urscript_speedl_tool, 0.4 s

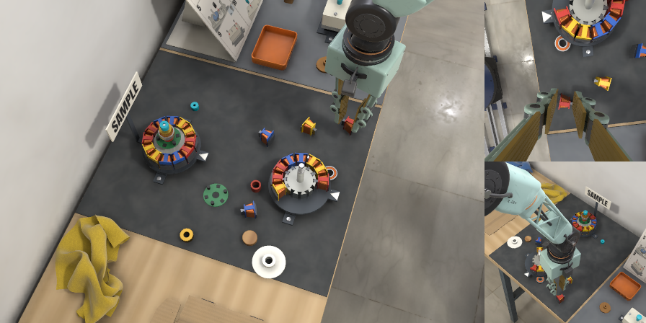R 185 1045 631, -1 100 -1, -82 0 57, 30. Camera 1131, -4 89 45, 100 5 0

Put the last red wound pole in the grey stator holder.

speedl(in_tool([-0.027, 0.005, 0.022, 0.00, 0.00, 0.08]), a=5)
rq_move(212)
